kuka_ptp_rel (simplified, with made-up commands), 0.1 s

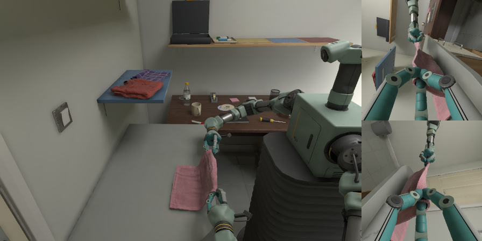R joints 32 59 -51 98 -46 65 107, 425 -160 895, 4 100 -9, 68 4 73, 0, tips 0 -5 148, 5 4 149, -11 5 149. L joints 43 57 -66 102 -37 54 107, 426 112 895, 3 -100 -9, -68 5 -73, 0, tips 0 2 147, 8 -4 148, -7 -5 148. Torso joints 321. Base. Camera 521 699 1543, 7 -88 -48, -100 -7 -2

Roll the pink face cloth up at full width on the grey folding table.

R: PTP_REL {A1 -0.22, A2 -0.16, A3 0.58, A4 0.06, A5 -0.75, A6 0.12, A7 -3.17}
R: GRIP(29.1)
L: PTP_REL {A1 -0.56, A2 -0.17, A3 0.90, A4 -0.07, A5 -0.74, A6 0.22, A7 -3.48}
L: GRIP(27.5)
